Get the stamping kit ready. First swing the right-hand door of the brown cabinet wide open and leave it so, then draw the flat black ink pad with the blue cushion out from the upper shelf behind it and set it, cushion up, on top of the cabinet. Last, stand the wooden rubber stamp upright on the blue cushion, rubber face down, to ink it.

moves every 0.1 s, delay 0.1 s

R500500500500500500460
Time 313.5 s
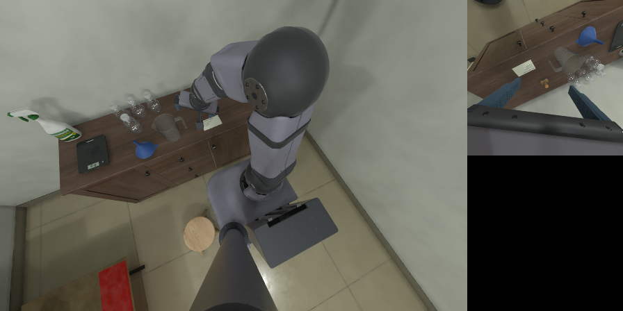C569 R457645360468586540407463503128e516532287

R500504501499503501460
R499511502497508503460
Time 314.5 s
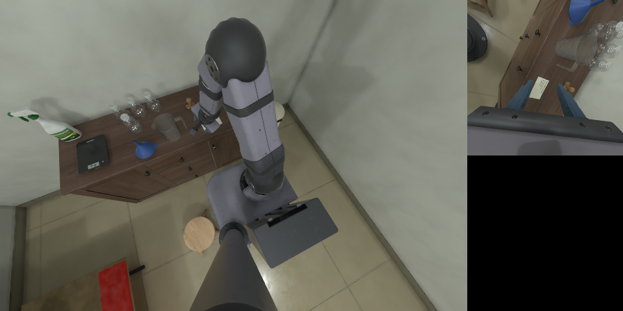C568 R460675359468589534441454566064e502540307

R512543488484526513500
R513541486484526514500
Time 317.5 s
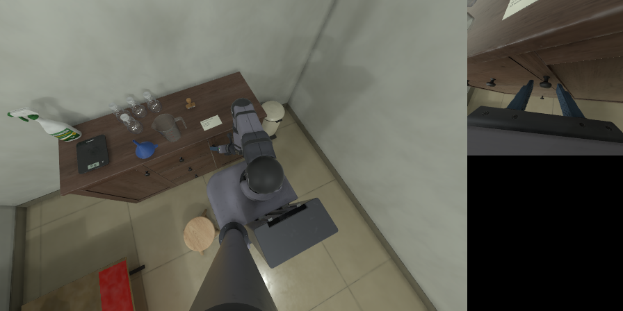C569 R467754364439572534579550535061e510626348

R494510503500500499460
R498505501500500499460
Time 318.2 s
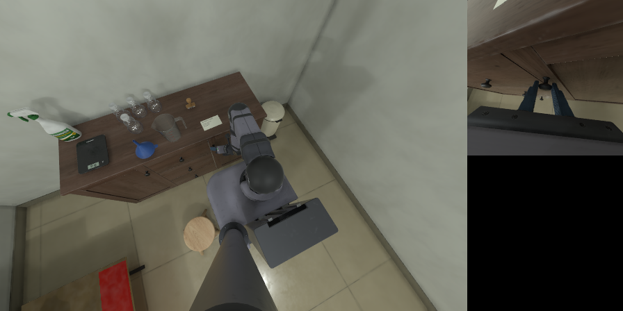C569 R465758365440572535579550535034e507630347

R516501472500491500500
R522501465500489500500
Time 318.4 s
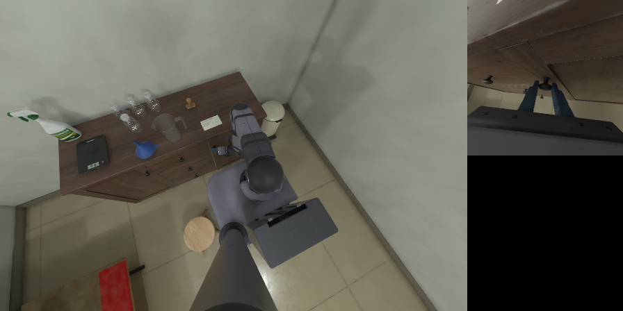C569 R467757362438572532578550538034e510630347

R526501461500487500500
R529501461499487499500
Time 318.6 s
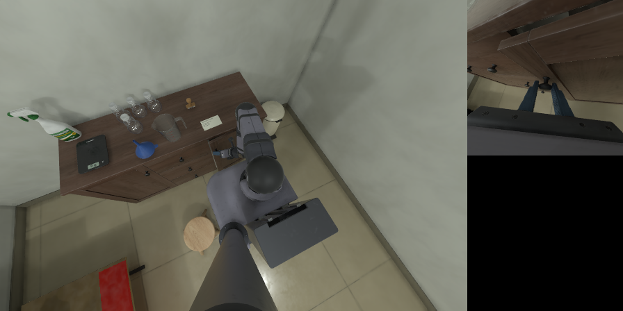C569 R471757355435571527574550545034e517631348

R532501462499486499500
R534502462500486499500
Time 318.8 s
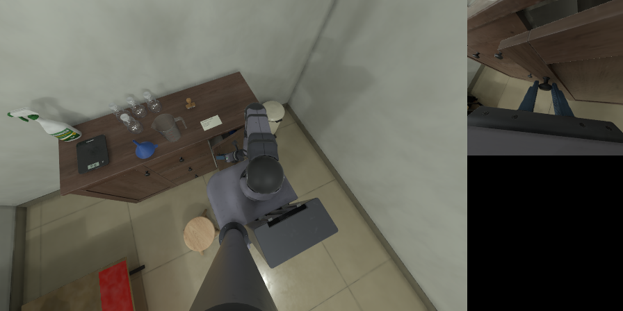C569 R477757347433571520569550552034e526631348

R536502464500486499500
R537502466500487499500
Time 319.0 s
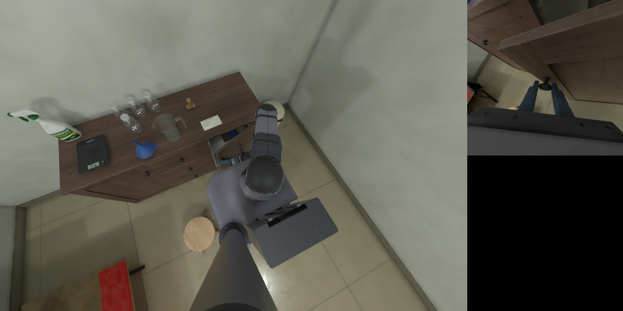C569 R484757339431571513563550559034e537632346

R536502469500488498500
R533502474500489498500
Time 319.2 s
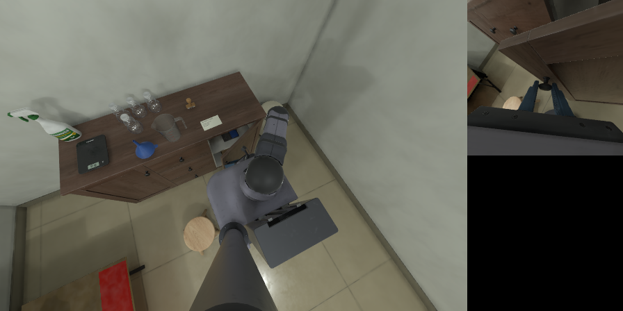C569 R492757332430571506556551566034e548632343

R525502480500492498500
R516502487500495499500
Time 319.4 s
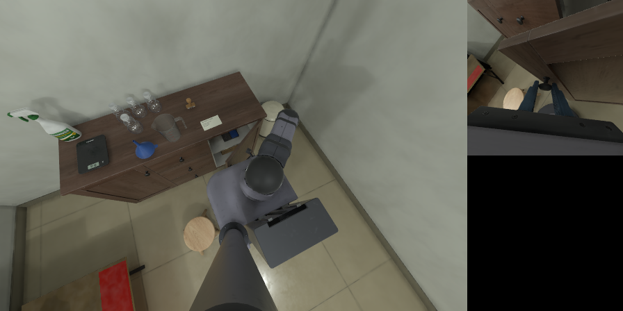C569 R499757327429571500550550570034e557631339

R506502493
hold
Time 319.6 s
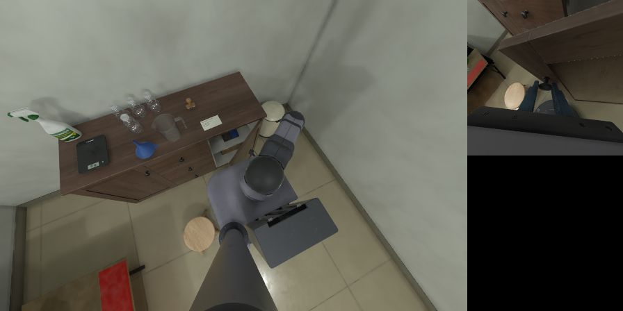C569 R503757324430571497547550573034e560631337

hold
R500500500500500500500
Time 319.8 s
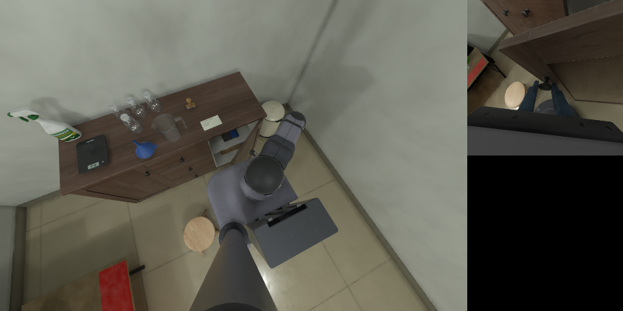C569 R504757324430571496547550573034e561631337

hold
hold
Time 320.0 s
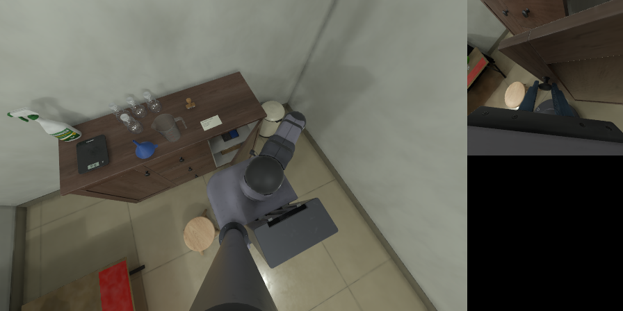C569 R504757324430571496547550573034e561631337

hold
R500500500500500500526
hold
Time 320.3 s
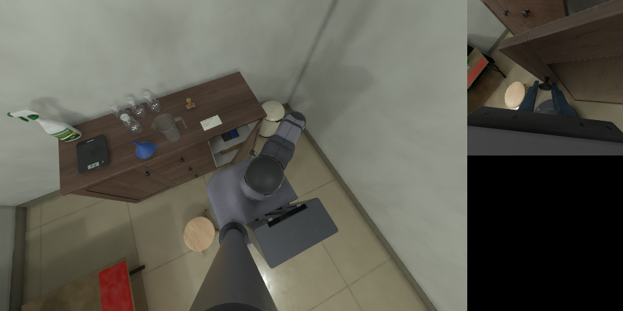C569 R504757324430571496547550573034e561631337

hold
hold
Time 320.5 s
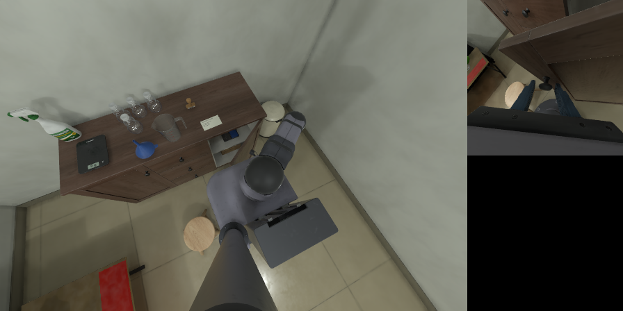C569 R504757324430571496547550573060e561631337

R502499500
R508493499500500499500
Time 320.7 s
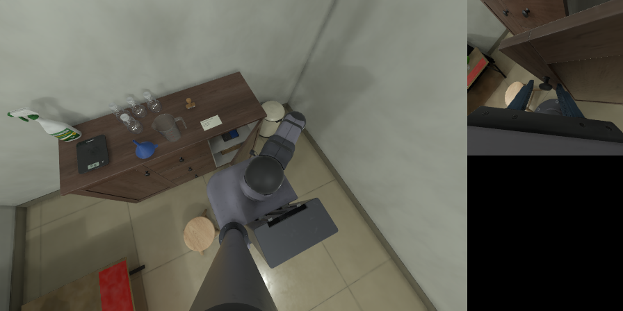C569 R504757324430571496547550573060e561631337

R515484500
R523473504501500498500
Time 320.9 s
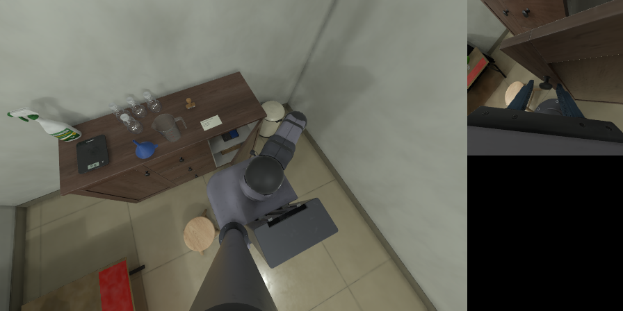C569 R505756324430571496547550573060e563629336

R528464510503501498460
R527459519506501496460
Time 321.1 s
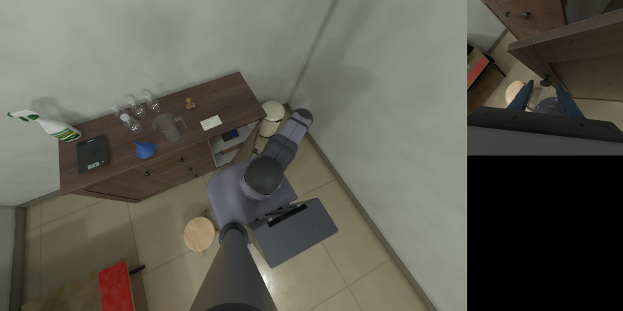C569 R510750325431572497548549573060e567623336

R522458526509501495460
R518458531510502494480
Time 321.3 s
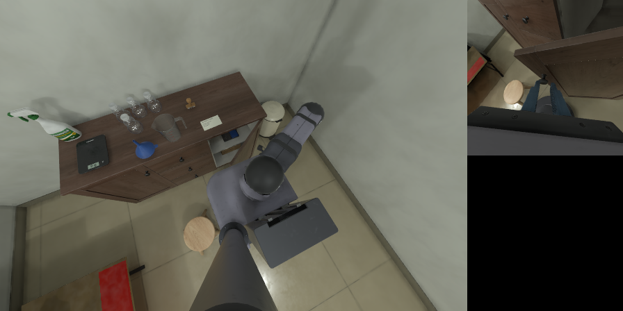C569 R516742328433574501550544575020e570613335

R514458534511502494500
R508460539511502494500
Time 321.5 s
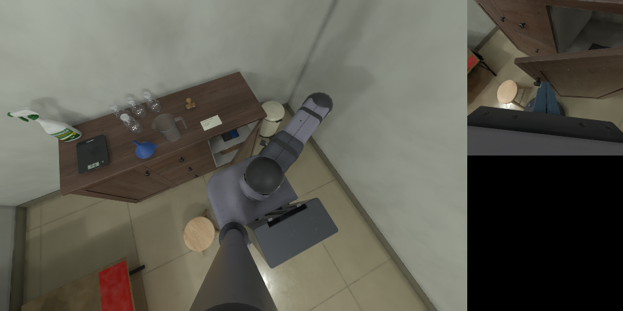C569 R520733335437577508553536577000e571602335

R500465543511501494500
R491474548512501494500
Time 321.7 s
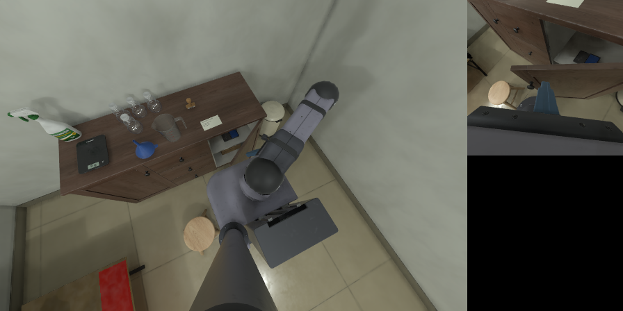C569 R522724343441579515556527579000e567591336

R484484551512501495500
R481497551511501495500
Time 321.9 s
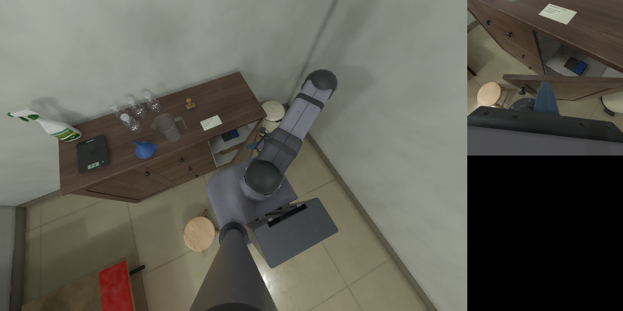C569 R521718353445580522557517580000e561584338

R481509547510501495500
R485524536508501497500
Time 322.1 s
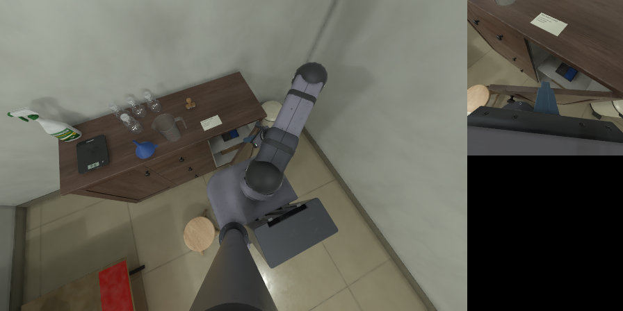C569 R517717364448580529558509581000e554583342

R491534523506501498500
R498538510503502499500
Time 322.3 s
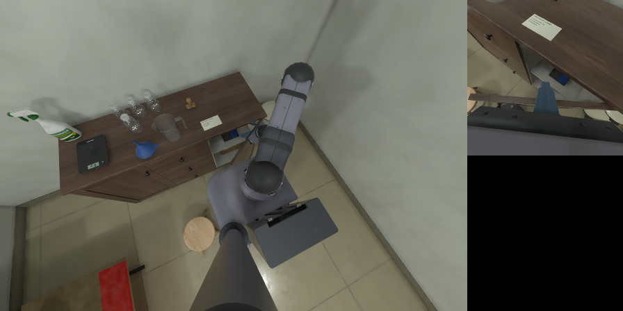C569 R513721372450580534559502581000e549588345

R503535501
R510525493500504500500
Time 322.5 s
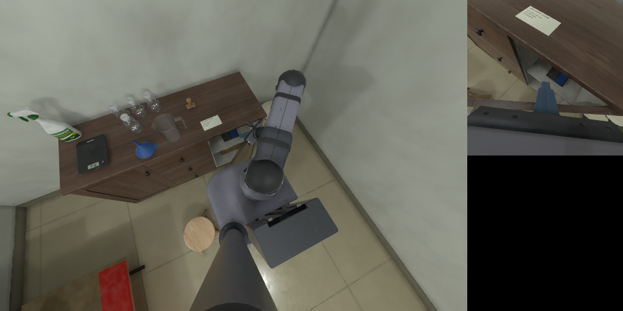C569 R512729375451580536559500581000e547596347

R516513488500507500500
R523510481499509500500
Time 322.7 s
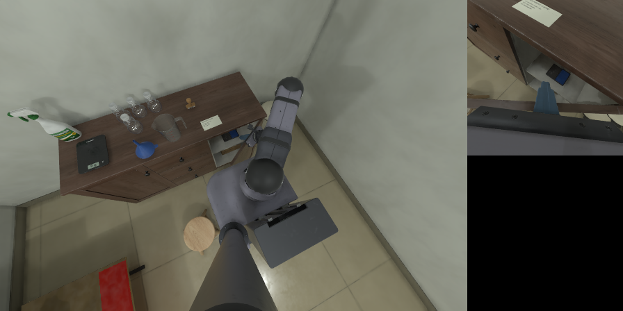C569 R514734374452579538561499579000e549601348

R526505482500509500500
R531501482500511500500
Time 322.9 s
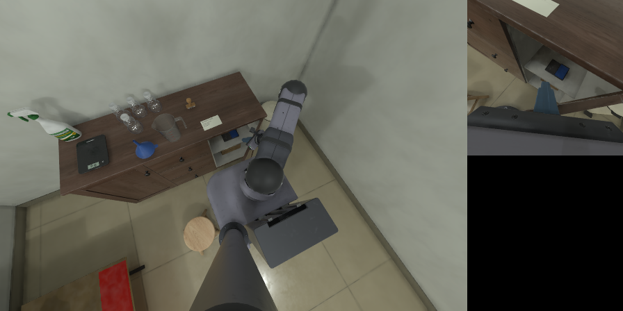C569 R518736370455580540566500575000e553603346

R535500482501512500500
R538500484500512500500
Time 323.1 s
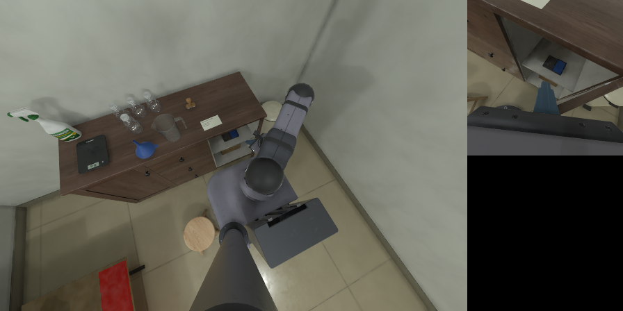C569 R525737367458580544571499570000e559604343

R540500487500512500500
R540500491500512500500
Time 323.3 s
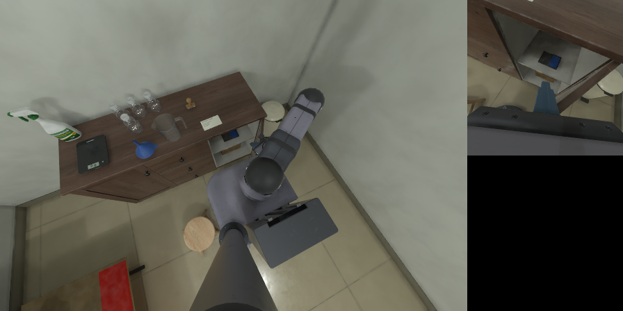C569 R533737363462579547577499563000e567604338

R539500493500512500500
R538500496500512500500
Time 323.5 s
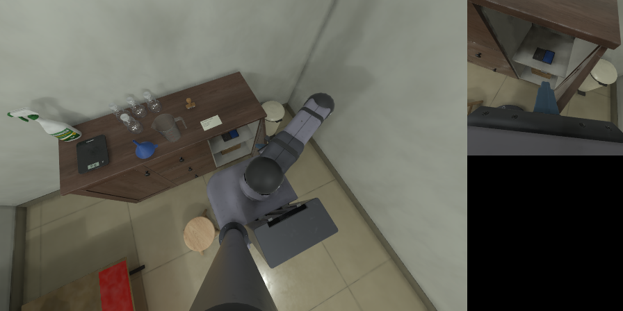C569 R541737361466579551583499556000e573604333

R537500499500511500500
R534499501500510500500
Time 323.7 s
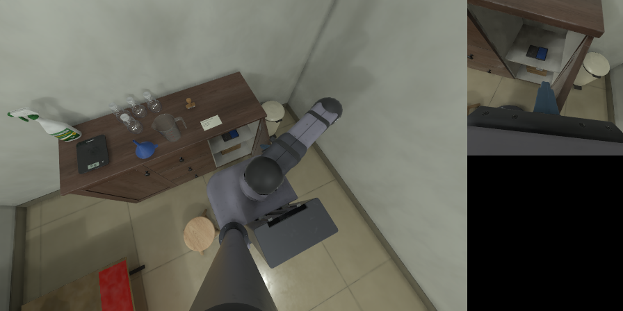C569 R549737360471579554587499549000e578604328

R532499503500509499500
R530500505500509499500
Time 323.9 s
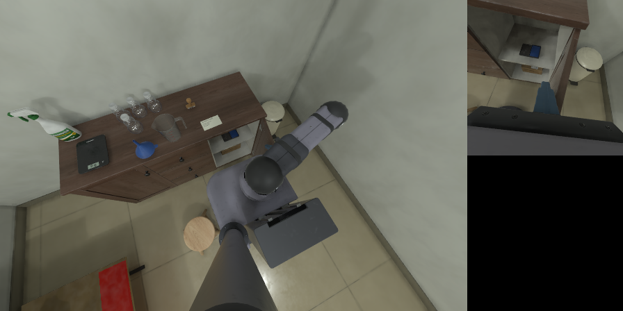C569 R557736361475579556591499542000e581604325

R528500506500508500500
R526499507500508500500
